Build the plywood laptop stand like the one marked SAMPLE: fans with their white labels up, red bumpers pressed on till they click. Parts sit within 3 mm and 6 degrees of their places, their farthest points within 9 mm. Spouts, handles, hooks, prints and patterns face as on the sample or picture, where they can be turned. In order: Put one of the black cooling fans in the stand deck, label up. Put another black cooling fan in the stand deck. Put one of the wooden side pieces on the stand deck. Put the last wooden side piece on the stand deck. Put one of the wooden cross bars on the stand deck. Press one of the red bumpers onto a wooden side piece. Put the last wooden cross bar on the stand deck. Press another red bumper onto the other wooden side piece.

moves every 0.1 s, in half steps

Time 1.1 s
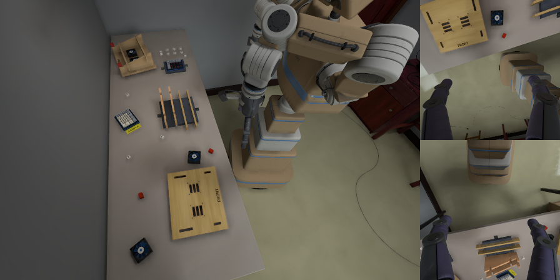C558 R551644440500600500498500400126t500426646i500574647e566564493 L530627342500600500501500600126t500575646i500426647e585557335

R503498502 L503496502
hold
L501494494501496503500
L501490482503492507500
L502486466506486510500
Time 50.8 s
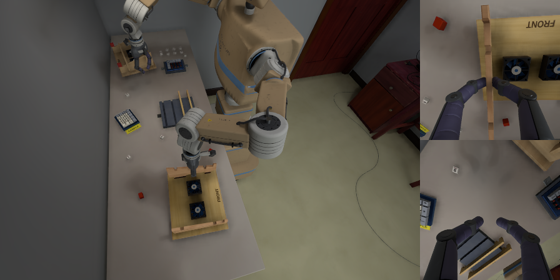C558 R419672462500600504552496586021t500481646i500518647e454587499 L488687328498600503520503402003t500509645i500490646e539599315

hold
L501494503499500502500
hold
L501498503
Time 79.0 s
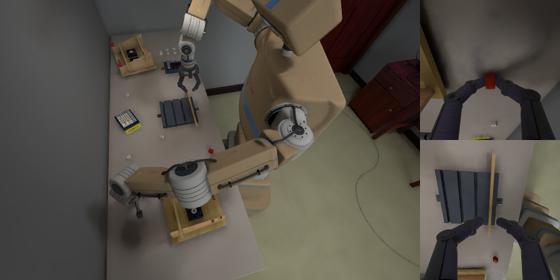C558 R480673427500600500596500527021t500481646i500518647e500582474 L434706305489597522410500456010t500514645i500487646e494614288

R504562500500502500500 L503428502t500486494i500521490
R506592501 L503400502
R506594501 L503384502t500485494i500522490
R506572501 L505376503
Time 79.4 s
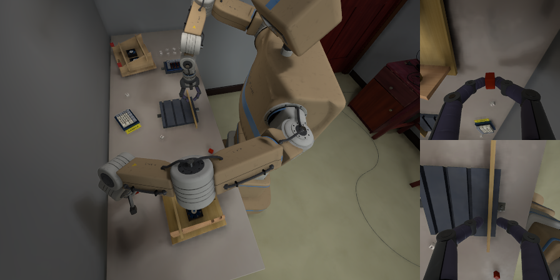C558 R481691427500600501597499526021t500481646i500518647e496593472 L434686305489597522410500456010t500514645i500487646e496602285

R504540500 L505392503
L505418503
R502502501 L503450502
Lt500487494i500521490
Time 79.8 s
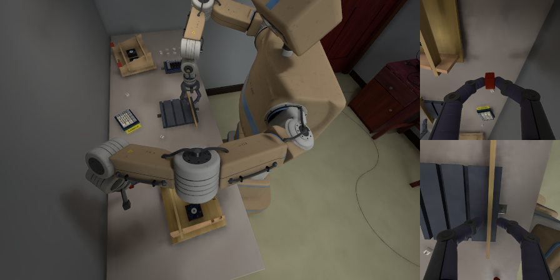C558 R481694427500600500597500526021t500481646i500518647e495597471 L434672305489597522410500456010t500514645i500487646e498593286

L503494502
hold
hold
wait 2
R502496504
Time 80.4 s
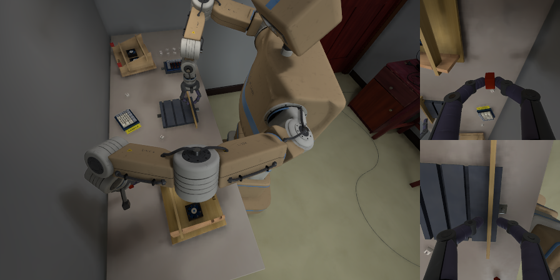C558 R481694427500600500597500526021t500481646i500518647e495597471 L434672305489597522410500456010t500514645i500487646e498593287

hold
hold
hold
R502512501
R501528503
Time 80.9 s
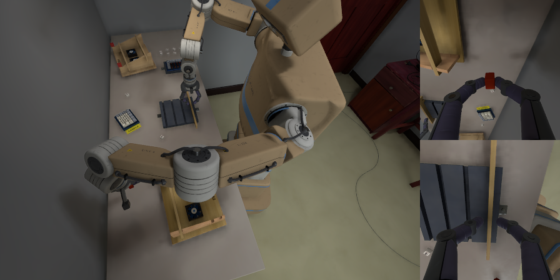C558 R481696427500600500597500526021t500481646i500518647e495597471 L434672305489597523410500456010t500514645i500487646e498593287

R501536503
R503532502497500501500
R503526502
R503518502
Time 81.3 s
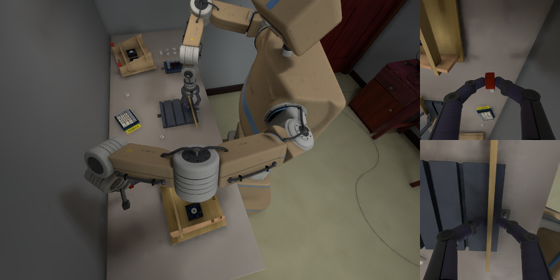C558 R481703427500600499597500526021t500481646i500518647e494602471 L434672305489597522410500456010t500514645i500487646e498593287

R502510501
hold
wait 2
Rt500505500i500495500
hold
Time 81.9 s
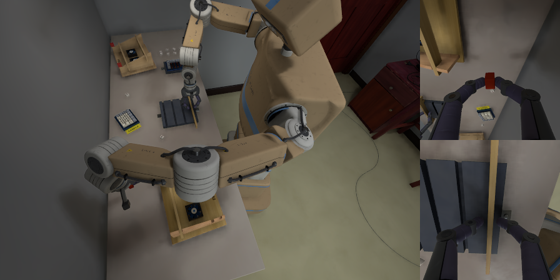C558 R481704427500600499597500526019t500482646i500518647e493603471 L434672305489597523410500456010t500514645i500487646e498593287

Rt500505500i500495500
Rt500505500i500495500
Rt500505500i500495500
Rt500505500i500495500
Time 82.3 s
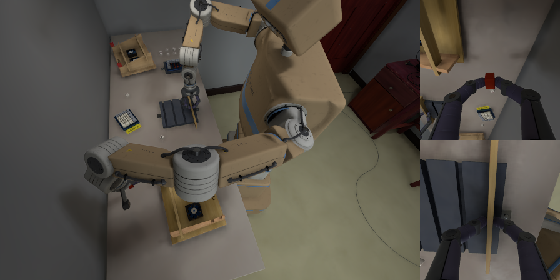C558 R481704427500600499597500526007t500488646i500512647e493603471 L434672305489597523410500456010t500514645i500487646e498593287

Rt500501499i500498499
Rt500509496i500486494
Rt500517491i500475486
Rt500522488i500468481
